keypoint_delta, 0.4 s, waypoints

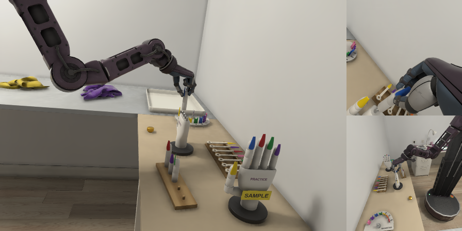R 71 213 879, 27 96 9, 87 -29 39, 9, tips 13 27 104, 20 49 105, 5 50 105, -8 36 47, -18 35 42. Base. Camera 424, 4 33 94, 99 -12 0

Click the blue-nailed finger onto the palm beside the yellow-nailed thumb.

R500509501507497503491502496t500509497i499496498m500495498r500499501l500500500 B500500500
